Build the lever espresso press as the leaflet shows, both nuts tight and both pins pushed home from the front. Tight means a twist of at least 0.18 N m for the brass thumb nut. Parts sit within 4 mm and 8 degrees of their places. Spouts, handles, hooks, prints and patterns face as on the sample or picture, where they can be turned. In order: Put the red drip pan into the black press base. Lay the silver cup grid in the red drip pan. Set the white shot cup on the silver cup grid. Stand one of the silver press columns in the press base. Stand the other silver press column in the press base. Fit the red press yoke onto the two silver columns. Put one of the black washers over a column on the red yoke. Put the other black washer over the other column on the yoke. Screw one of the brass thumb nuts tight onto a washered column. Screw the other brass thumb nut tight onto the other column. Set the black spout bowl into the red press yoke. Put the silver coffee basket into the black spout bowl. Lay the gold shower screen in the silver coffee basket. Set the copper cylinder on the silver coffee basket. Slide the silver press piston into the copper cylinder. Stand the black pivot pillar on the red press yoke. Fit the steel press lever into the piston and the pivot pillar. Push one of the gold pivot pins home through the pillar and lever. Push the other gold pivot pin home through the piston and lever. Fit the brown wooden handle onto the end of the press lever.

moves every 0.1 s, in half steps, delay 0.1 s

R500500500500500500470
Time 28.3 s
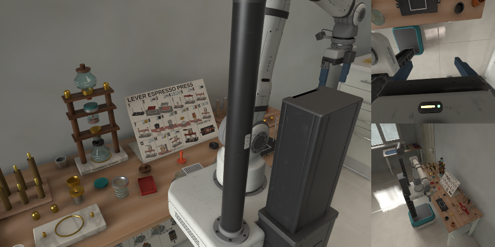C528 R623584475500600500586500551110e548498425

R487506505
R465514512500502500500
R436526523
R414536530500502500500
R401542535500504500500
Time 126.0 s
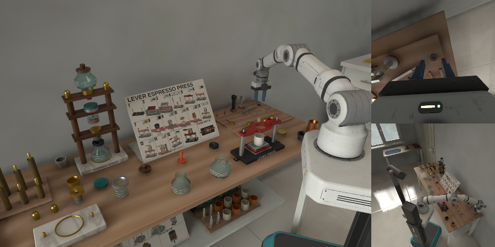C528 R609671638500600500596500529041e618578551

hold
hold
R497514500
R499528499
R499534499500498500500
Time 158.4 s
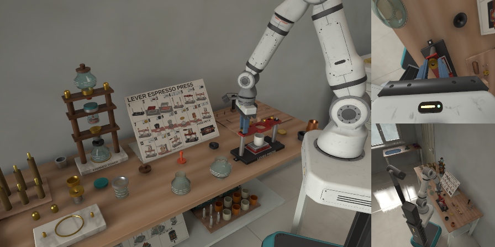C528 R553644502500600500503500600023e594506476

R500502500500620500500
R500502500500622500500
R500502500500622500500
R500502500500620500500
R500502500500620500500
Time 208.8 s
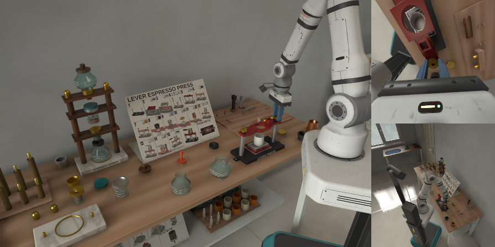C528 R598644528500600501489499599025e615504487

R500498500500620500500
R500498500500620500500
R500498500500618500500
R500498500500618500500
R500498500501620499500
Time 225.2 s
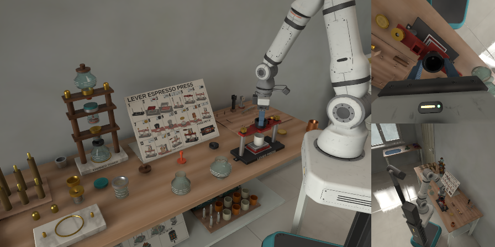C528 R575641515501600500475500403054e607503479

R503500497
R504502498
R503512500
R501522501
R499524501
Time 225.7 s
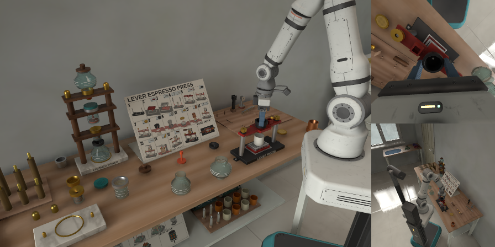C528 R576643515500600500475500403054e606504481

R499518501
hold
R500502500
hold
hold
R500500500500498500513
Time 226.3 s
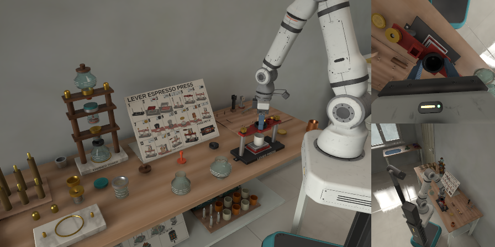C528 R575646515500600500475500403054e604505483

hold
R500498500500500500500
hold
hold
hold
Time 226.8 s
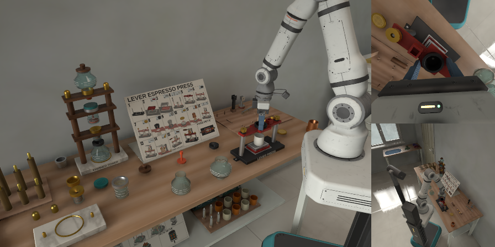C528 R575646515500600500476500403067e604505483

R501478501
R503458503500496500500
R512456516500484500500
R521470530500472500500
R526480540500464500500
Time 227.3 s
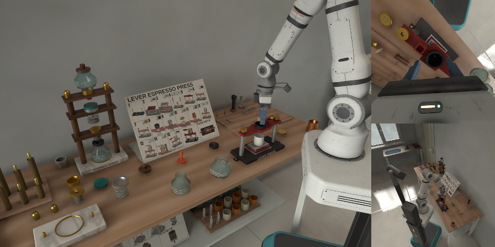C528 R578638518500600500486500401067e610502478

R527482541500462500500
R527484538500464500500
R524488536500468500500
R517492526500474500500
R512494516500482500500
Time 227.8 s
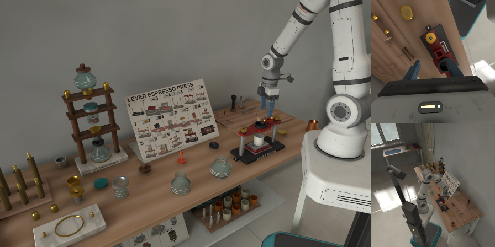C528 R584635528500600500516500401067e614502480

R506496508
hold
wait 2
B500500503
B500500511
B500500525
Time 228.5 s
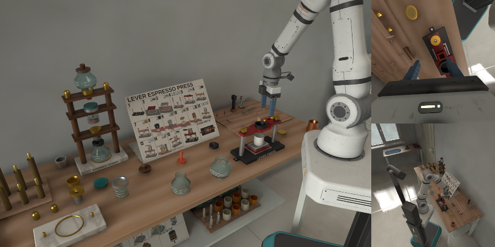C528 R585634529500600500519500402067e614502480

R500500500500498500500 B500500541
R499500499 B500500558
B500500573
B500501586
R500500497 B500501597
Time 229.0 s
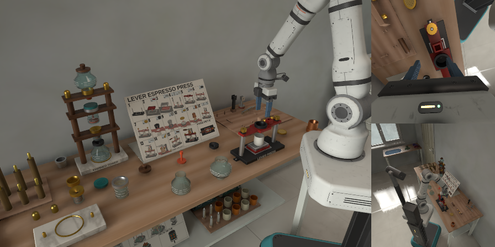C528 R576634521500600500532500405067e610502475

B500501605
B500502610
B501503613
B501503612
B500503610
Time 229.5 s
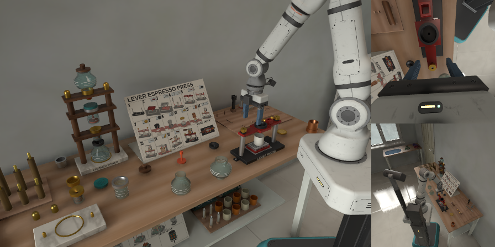C528 R560634503500600500553500415067e605501468

B500504604
B501506593
B499504581
B499505568
R500500503 B499507549
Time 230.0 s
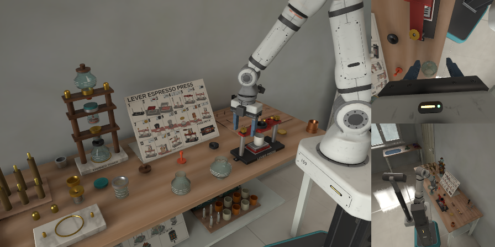C528 R548634479500600500574500433067e600501456

B498507532
hold
B501508512
R499500499 B504508508
B508507504
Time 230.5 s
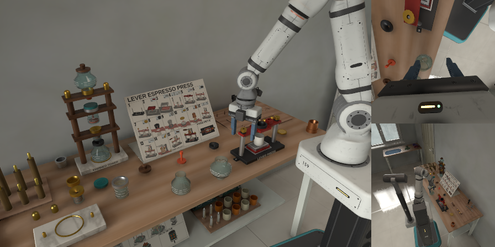C528 R545634471500600500579500439067e599502453

B512507501
B516507498
B520507495
B523506493
B527506492
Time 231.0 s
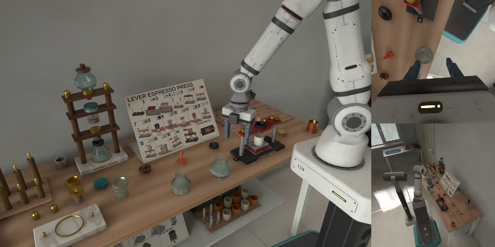C528 R538634466500600500581500441067e592502450

B530506491
B533505490
B536505489
B539504490
R500500500 B542504491
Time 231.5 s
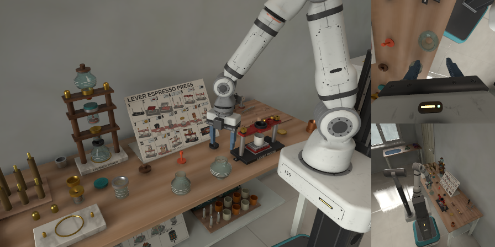C528 R523634458500600500582500443067e577502442

B544503492
B547503494
B549503495
B551503497
B553502497
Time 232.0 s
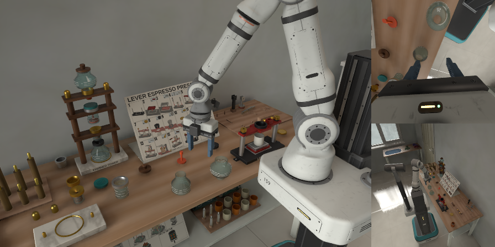C528 R499634446500600500583500444067e551501430

B555502498
B556502499
B557501500
B558501500
B559501502
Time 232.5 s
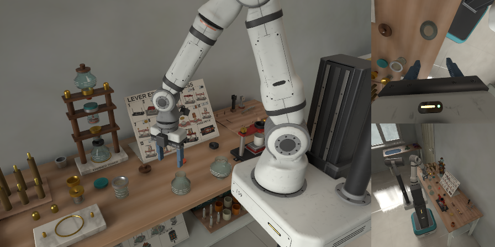C528 R475634433500600500583500445067e530501419

B560501503
B560501503
B560501503
B560501503
B559501503
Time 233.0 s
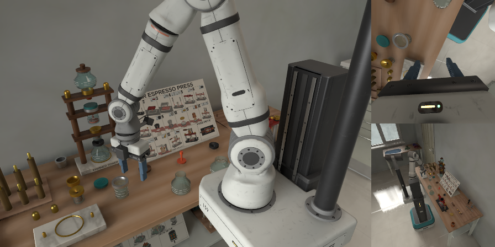C528 R445634416500600500585500447067e497501402

B558501503
B558501503
B557501503
B555501503
B553501503
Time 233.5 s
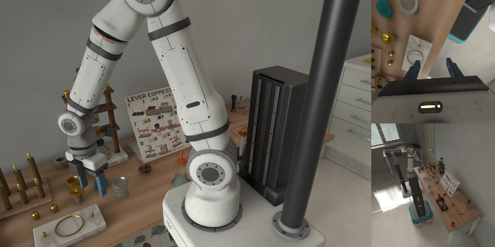C528 R420634401500600500586500449067e476501390

B552501503
B550501502
B548501502
B546501502
B543501501
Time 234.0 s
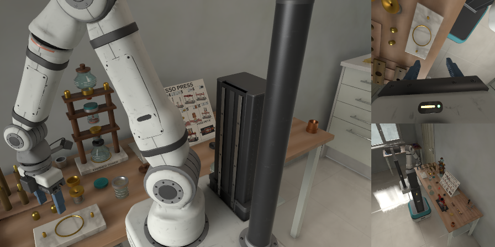C528 R397634386500600500587500451067e453502376

B540501500
B537501500
B535501500
B532501500
B529501499
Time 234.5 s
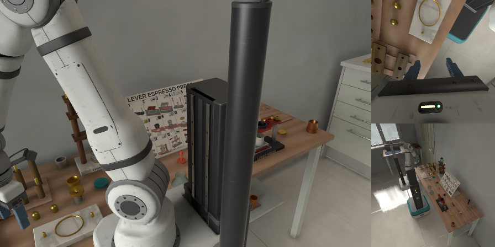C528 R379634374500600500588500453067e435502365

B525501498
B521502497
B518502498
B515502498
B511502499
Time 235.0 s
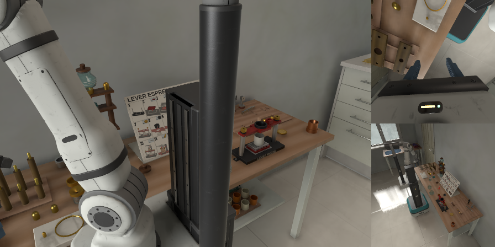C528 R369634367500600500588500453067e425502359

B507502499
hold
hold
hold
hold
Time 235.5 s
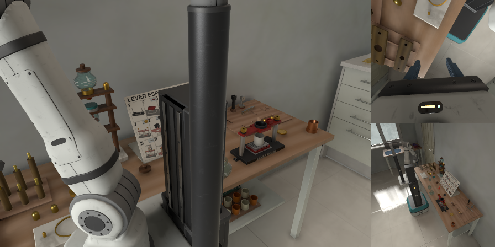C528 R366634366500600500588500453067e422502357

hold
R505500524 B500500500
R510502552501500499500
R514502583
R516504601504500498500
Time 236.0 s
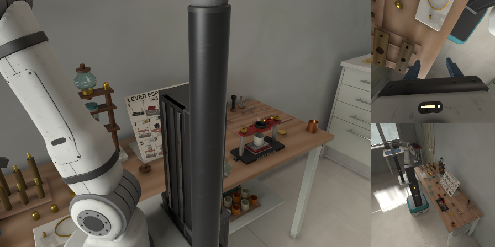C528 R367634373501600500588500453067e422502360

R518504614
R517504615504500498500
R514504618504500498500
R510504617504500498500
R507504617504500498500
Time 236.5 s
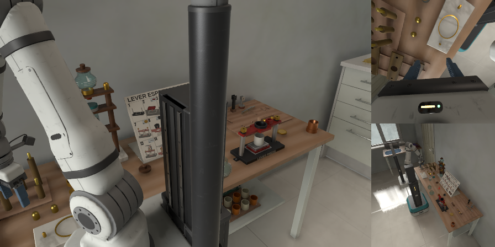C528 R371635399501600502588500453067e421503370

R503504619506500497500
R497504619
R493504618506500497500
R487504618
R483506617504500498500
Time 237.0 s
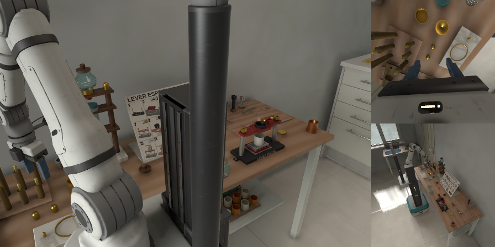C528 R372636429503600505588500453067e417508384

R477506617504500498500
R474510615504500498500
R471522609504500498500
R468538603504500498500
R466554597504500498500
